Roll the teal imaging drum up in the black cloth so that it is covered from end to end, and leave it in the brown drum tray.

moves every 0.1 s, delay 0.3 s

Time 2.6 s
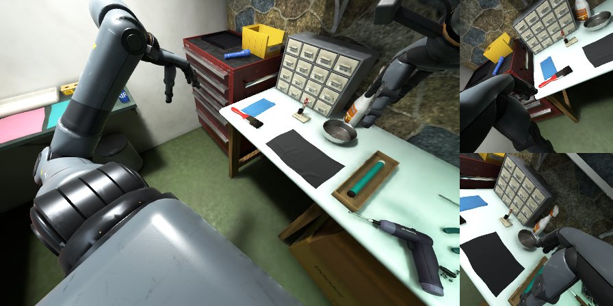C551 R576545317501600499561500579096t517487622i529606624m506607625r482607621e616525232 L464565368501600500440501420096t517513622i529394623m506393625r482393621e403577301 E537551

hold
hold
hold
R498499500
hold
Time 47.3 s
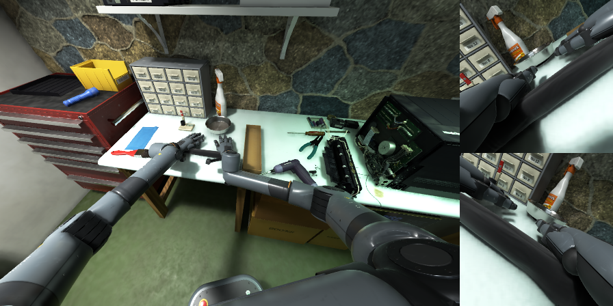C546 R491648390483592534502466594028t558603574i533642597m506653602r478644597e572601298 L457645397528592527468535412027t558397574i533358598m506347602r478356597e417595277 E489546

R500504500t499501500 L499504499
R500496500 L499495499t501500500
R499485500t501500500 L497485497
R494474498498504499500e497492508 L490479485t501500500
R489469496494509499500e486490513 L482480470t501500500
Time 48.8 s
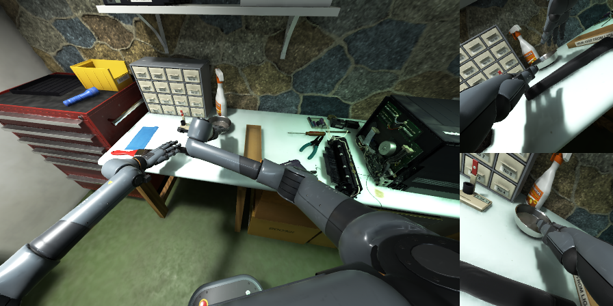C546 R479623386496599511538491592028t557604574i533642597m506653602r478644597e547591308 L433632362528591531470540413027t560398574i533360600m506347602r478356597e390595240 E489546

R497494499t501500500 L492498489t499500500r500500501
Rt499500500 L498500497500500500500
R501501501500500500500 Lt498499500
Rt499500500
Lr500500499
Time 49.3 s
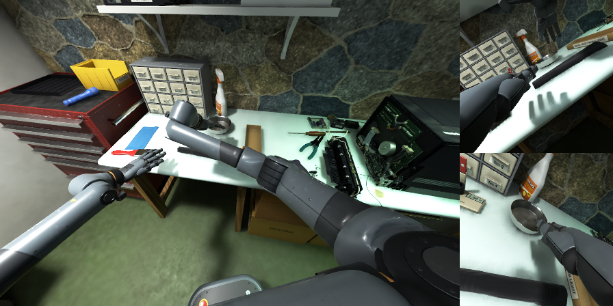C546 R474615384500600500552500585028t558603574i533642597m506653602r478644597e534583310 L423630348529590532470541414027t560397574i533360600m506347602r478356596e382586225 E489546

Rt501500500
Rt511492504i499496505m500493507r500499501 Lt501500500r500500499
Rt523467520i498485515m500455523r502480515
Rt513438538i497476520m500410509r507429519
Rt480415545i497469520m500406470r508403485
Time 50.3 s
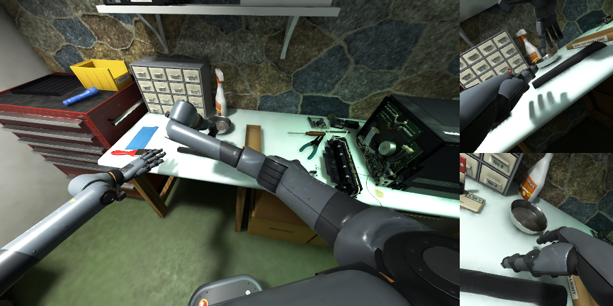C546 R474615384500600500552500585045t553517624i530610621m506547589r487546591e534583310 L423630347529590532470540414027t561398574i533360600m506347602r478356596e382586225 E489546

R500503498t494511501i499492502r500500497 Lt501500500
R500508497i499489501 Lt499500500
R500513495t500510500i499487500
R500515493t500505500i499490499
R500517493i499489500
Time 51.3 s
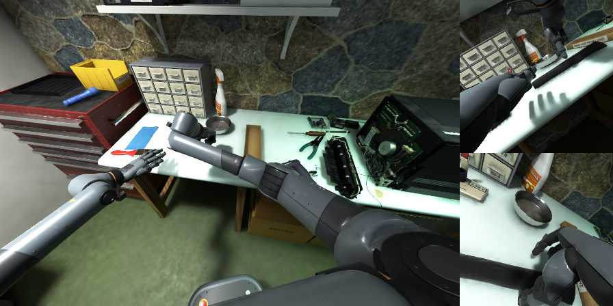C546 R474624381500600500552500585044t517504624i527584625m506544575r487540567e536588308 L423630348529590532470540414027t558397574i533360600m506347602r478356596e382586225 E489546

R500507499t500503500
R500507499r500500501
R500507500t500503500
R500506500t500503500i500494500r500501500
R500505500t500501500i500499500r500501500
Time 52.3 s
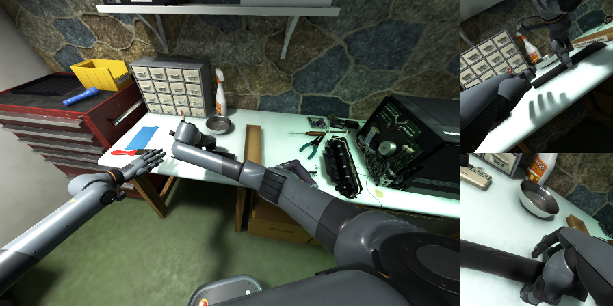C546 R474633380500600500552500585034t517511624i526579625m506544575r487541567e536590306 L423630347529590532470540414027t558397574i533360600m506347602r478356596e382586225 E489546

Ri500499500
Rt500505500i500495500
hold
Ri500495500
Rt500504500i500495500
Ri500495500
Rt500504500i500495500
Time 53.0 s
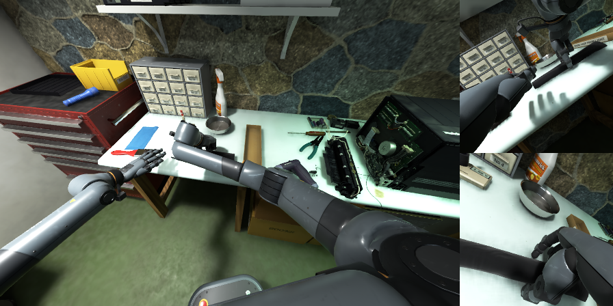C546 R474633380500600500552500585032t517513624i526579625m506544575r487540567e536590306 L423630347529590532470540414027t558397574i533360600m506347602r478356596e382586225 E489546

Rt500504500i500495500
Rt500504500i500495500
Rt500505500i500495500
Rt500505500i500495500
Rt500505500i500495500
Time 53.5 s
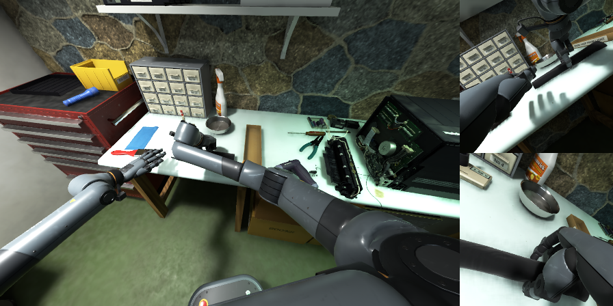C546 R474633380500600500552500585023t517519624i526571625m506544575r487540567e536590306 L423630347529590532470540414027t558397574i533359599m506347602r478356596e382586225 E489546

Rt500505500i500494500
Rt500506500i499493500
Rt500507499i499494499
Rt501508498i499491497
Rt502515497i499484495m500500497r500501498
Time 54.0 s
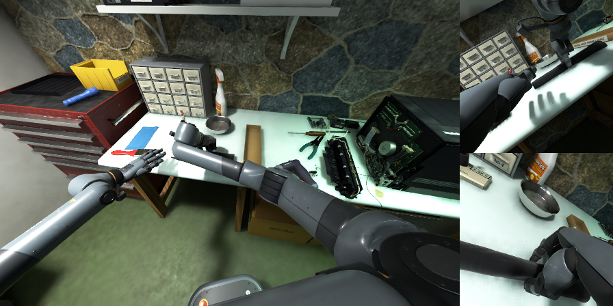C546 R474633380500600500552500585015t517524624i525566626m506544575r487540567e536590306 L423630348529590532470540414027t558397574i533359599m506347602r478356596e382586225 E489546

Rt502520495i498479493r500500497
Rt502521495i498479493m500500497r500500497
Rm500500497r500500497
Rm500500497r500500497
Rt504516497i499484495m500500497r500500497
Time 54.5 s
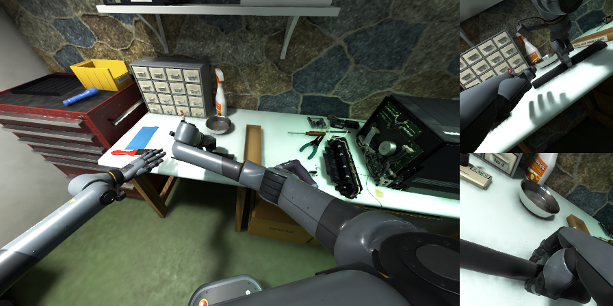C546 R474633380500600500552500585014t515524624i525565626m506544572r487540565e536590306 L423630347529590532470540414027t558397574i533359599m506347602r478356596e382586225 E489546

Rt504512498i499488497m500500497r500500497
Rm500500497
Rm500500497r500501498
Ri499487496m500500497
Rr500501499
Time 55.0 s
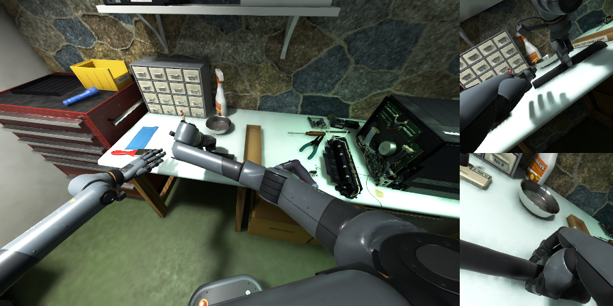C546 R474633380500600500552500585014t514524624i525564626m506544568r487540560e536590306 L423630348529590532470540414027t558397574i533359599m506347602r478356596e382586225 E489546

Rr500501499
Rr500501499
R500494500
R500483500
R500473500 Li500498497
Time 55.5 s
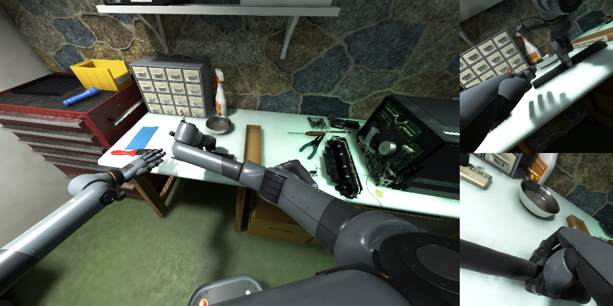C546 R474633380500600500552500585014t514524624i525564626m506544564r487541558e536590306 L423630348529590532470540414027t558397574i533359599m506347602r478356596e382586225 E489546

R501467500
R503463500500498500500t502515497i499486496e507485512
R504462501500496500500t503516496i499484495e513481515
R511472503500492500500t503518496i499483494r500501499
R518486505500486500500t503519495i498481493m500501499
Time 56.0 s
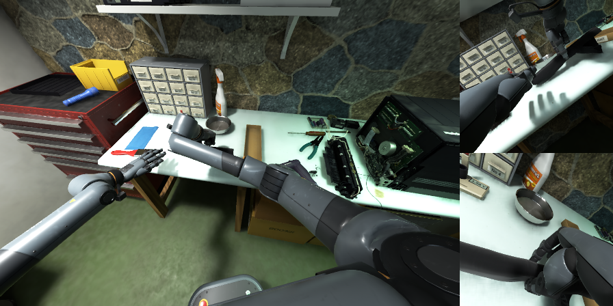C546 R474623380499600500552500585014t515524624i525564626m506544564r487542557e536588308 L423630347529590532470540414027t558397574i533359599m506347602r478356596e382586225 E489546

R522496506500483500500t503521495i498480493
R523499506500482500500i498479492
R523499505500482500500t504522494
R523499505500482500500
R523499506500482500500
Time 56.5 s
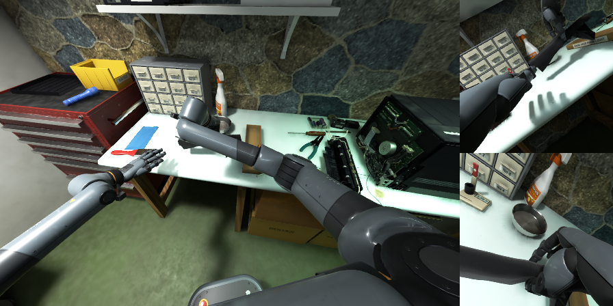C546 R480611382500600500537500593014t514524624i525564626m506545564r486543557e549584312 L423630348529590532470541414027t558397574i533360600m506347602r478356596e382585225 E489546

R523499506501482500500
R522499506501482500500
R522499506500482501500
R522499505500482500500
R523499505500483500500
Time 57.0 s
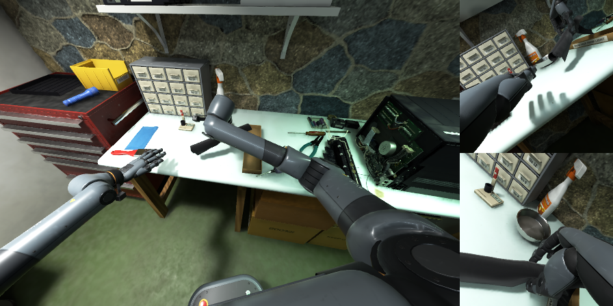C546 R493611385500600500500500600013t513525624i525564626m506545563r486543556e567586310 L423630347529590532470540414027t558397574i533360600m506347602r478356596e382585225 E489546

R523499506500483500500
R523500506500482500500
R522499506500482500500
R522499505500482500500
R523499505500482500500
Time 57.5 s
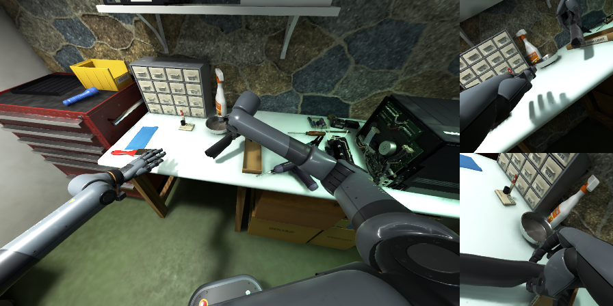C546 R506611388500600500467500594013t513525624i525563626m506545563r486543556e580585307 L423630347529590532470541414027t558397574i533360600m506347602r478356596e382585225 E489546

R523499506500482500500
R522499506500482500500
R522499506500482500500
R522499505500482500500
R521500505500483500500
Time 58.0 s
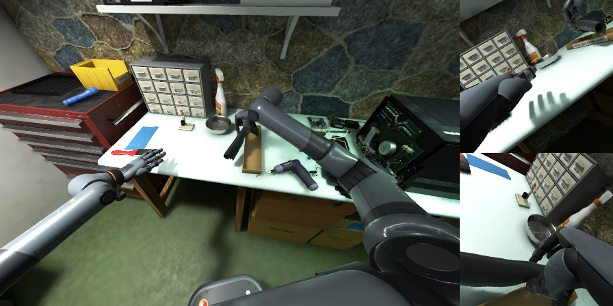C546 R518610391500600500437500577013t513525624i525563626m506545563r486543556e589581305 L423630347529590532470540414027t558397574i533360600m506347602r478356596e382585225 E489546

R517504504500487500500
R511510502500492500500
R505510501500496500500
hold
hold
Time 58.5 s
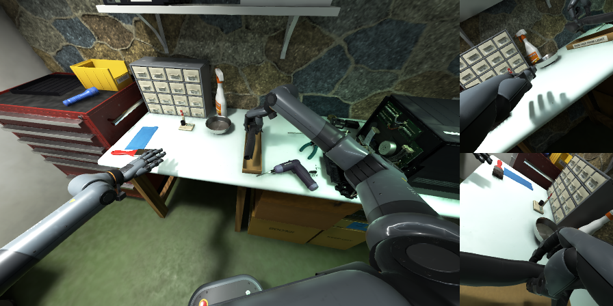C546 R529611394500600500416500554013t512525624i525563626m506545563r486543556e591577305 L423630347529590532470540414027t558397574i533360600m506347602r478356596e382585225 E489546

R500499500500500500500
hold
R500500500
hold
L504498504
L511497510501500500500
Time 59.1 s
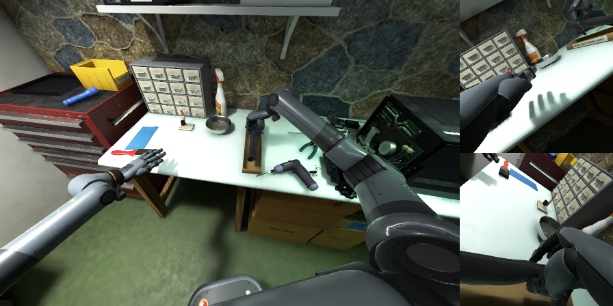C546 R531614395500600500414500551013t512525624i525563626m506545563r486543556e591578305 L423630347529590532470540414027t558397574i533360600m506347602r478356596e382585225 E489546

L519495518502500499500
L528493526503500499500
L534491532504500499500
L536490533504499499500
L536490533504499499500
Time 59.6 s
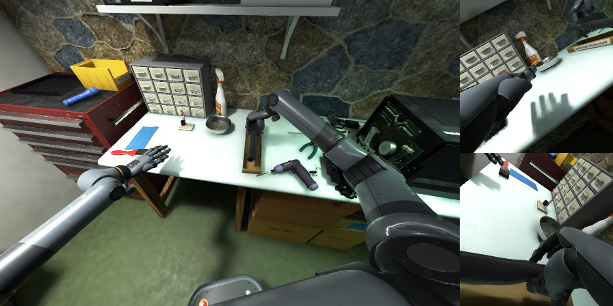C546 R531614395500600500414500551013t512525624i525563626m506545563r486543556e591578305 L429628354530589534471542414027t558397574i533359600m506347602r478356596e384590229 E489546

L536490533504500499500
L535490533504500499500
L534491532504499498500
L529492527504499499500
L522494520
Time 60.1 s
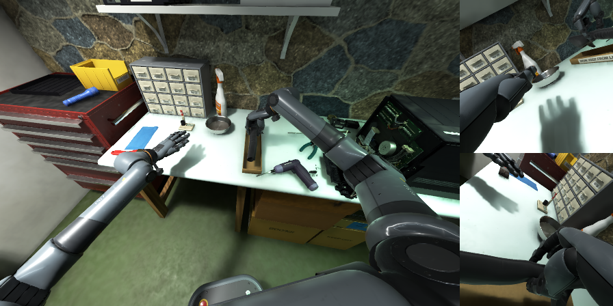C546 R531614395500600500414500551013t512525624i525563626m506545563r486543556e591578305 L449623372532586539472548417027t558397574i533359599m506347602r478356596e397601246 E489546

L513496512502500499500
R499499499 L505497504
L500499500
hold
hold
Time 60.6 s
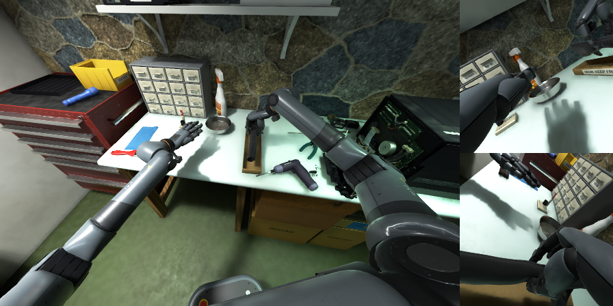C546 R531614395500600500414500551013t512525624i525563626m506545563r486543556e591578305 L461620383534584543474552419027t558397574i533359599m506347602r478356596e409605259 E489546

hold
R498493500500501500500 L497502492
R495487499500504500500 L494503482
R489489497500509500500 L490505472
R483495496500513500500t506521495 L488507464
R480499496500515500500 L487508460
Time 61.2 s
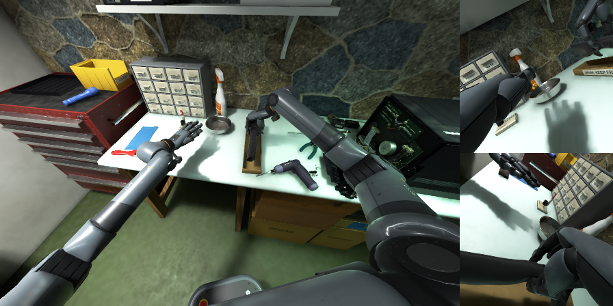C546 R530613394500600500414500552013t512525624i525563626m506545563r486543556e591578305 L461620382534583544474553419027t558397574i533359599m506347602r478356596e409605257 E489546

R480501496500516500500 L486508459
R480500497500517500500 L486509458
R479500496500517500500 L486509458
R479499496500516500500 L486508460
R479499496500516500500 L487507463
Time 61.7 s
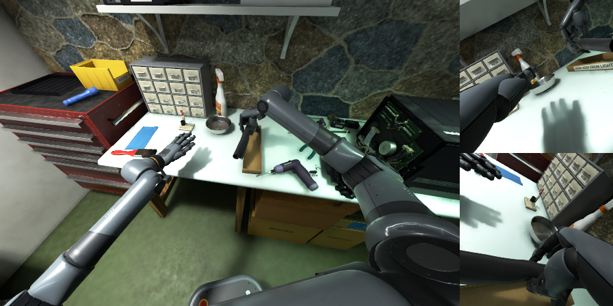C546 R522610393500600500429500571013t512525624i525563626m506545563r486543556e590579305 L454623363533583544474553419027t558397574i533359599m506347602r478356596e402608238 E489546

R480499497500517500500 L491506471
R480500497500517500500 L493504481
R480500497500516500500 L496502491
R479500496500516500500 L499501497
R479501496500516500500
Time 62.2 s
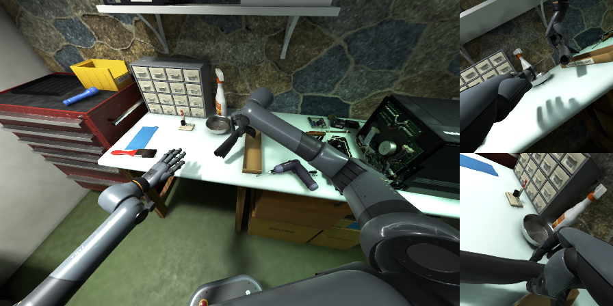C546 R510610391500600500455500589013t512525624i525563626m506545563r486543556e584583307 L447628343533583545474553419027t558397574i533359599m506347602r478356596e396604217 E489546

R480500497500516500500
R480500496500516500500
R480499496500516500500e476498507
R479500496500516500500e474496507
R479500496500516500500
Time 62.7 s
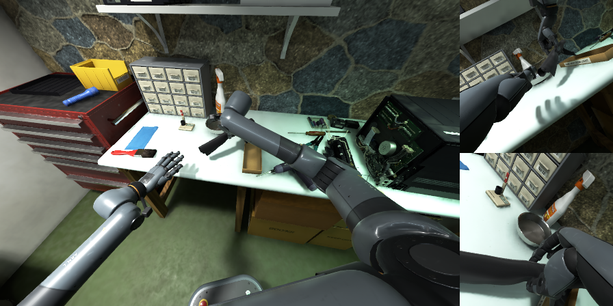C546 R499610389500600500484500599013t512525624i525563626m506545563r486543556e572585310 L446628340533583544474553419027t558397574i533359599m506347602r478356596e395603215 E489546

R480500496499516500500
R480500496499516499500
R479500496500516499500
R479500496500516500500
R480500496500516500500 Li500498497
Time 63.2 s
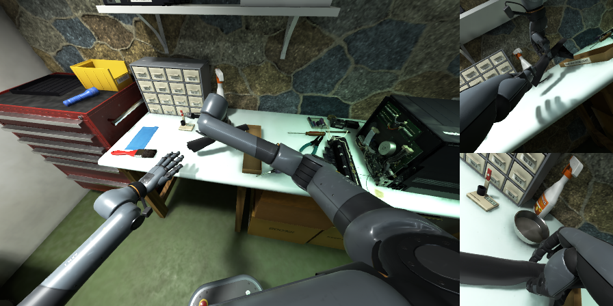C546 R488610387499600500515500599013t512525624i525563626m506545563r486543556e558584313 L446629340533583544474553419027t558397574i533359599m506347602r478356596e395603215 E489546

R482500497500515500500
R485500497500512500500e477490500
R490500498500508500500e485490502
R495499499500504500500
hold
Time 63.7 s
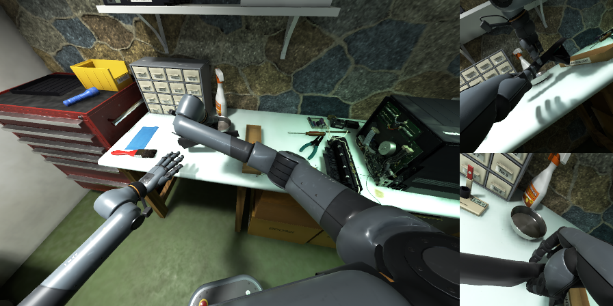C546 R478610385500600500542500591013t512525624i525563626m506545563r486543556e540581313 L446629340533583544474553419027t558397574i533359599m506347602r478356596e395603215 E489546

hold
hold
hold
hold
hold
hold
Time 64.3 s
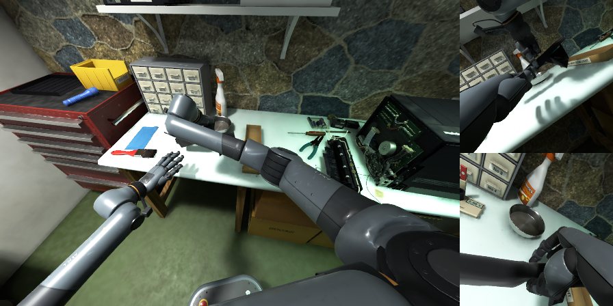C546 R474610385500600500551500586013t512525624i525563626m506545563r486543556e536578313 L446628340533583544474553419027t558397574i533359599m506347602r478356596e395603215 E489546

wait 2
R500500498500496500500 L489503500499500500500
R499499495500492500500 L476506499
R499499492500488500500 L462509499499500500500
R498499490500484500500 L454511499499500500500
R498499491500484500500 L454510499499500501500
R498499492500486500500 L458509499499500501500
R499499492500487499500 L460509500
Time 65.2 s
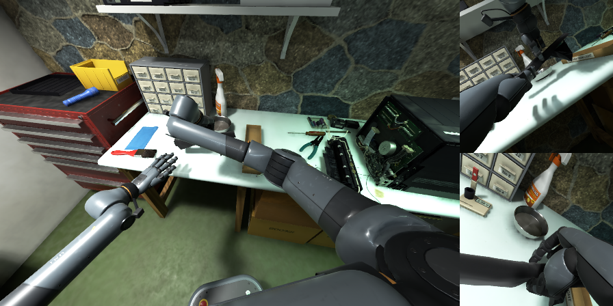C546 R474610383500600500541500591013t512525624i525563626m506545563r486543556e540580313 L436631340533584543474552419027t558397574i533359599m506347602r478356596e388595215 E489546

R499499492500487500500 L460508500499499501500
R499500493499488500500 L461506499
R499499492499488500500e513500501 L464508497498500500500
R499499490500486500500 L460510497
R499500489500483500500 L457512497498501501500
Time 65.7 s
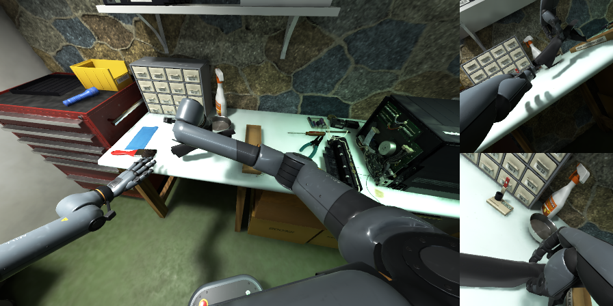C546 R473610378501600500515500599013t512525624i525563626m506545563r486543556e548583313 L414636340532585542473551418027t558397574i533359599m506347602r478356596e375565225 E489546

R498499489500481500500 L464510497
R498499489499481500500 L475507499
R499499489499482500500 L488504499
R499499489500482500500
R499499489500482500500
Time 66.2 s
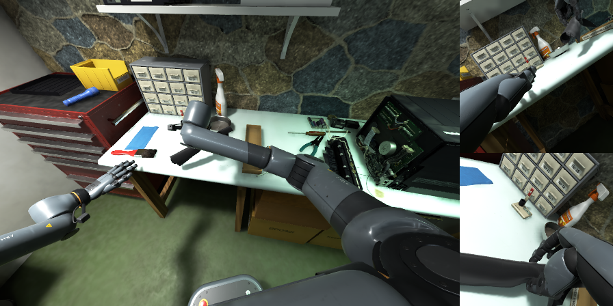C546 R472610373502600500485500599013t513525624i525563626m506545563r486543556e556584313 L393641340532586540472549417027t558397574i533359599m506347602r478356596e374558232 E489546

R498499488499482500500
R498499489499481500500
R498500489499481500500e511495501
R499500488499482499500
R499499488500482499500
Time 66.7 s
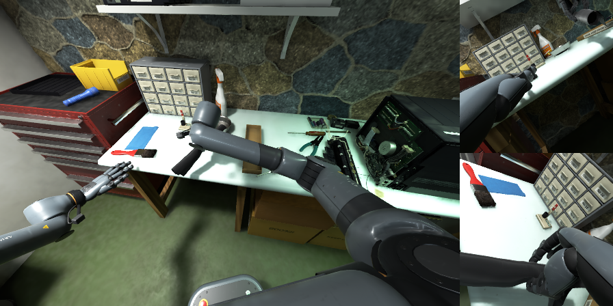C546 R471610367502600499452502588013t513525624i525563626m506545563r486543556e563585312 L389642340532586540472548417027t558397574i533359599m506347602r478356596e374559232 E489546

R498499489500481500500
R498499489499481500500
R499499489498482500500
R498499488499482500500
R498499488499482500500
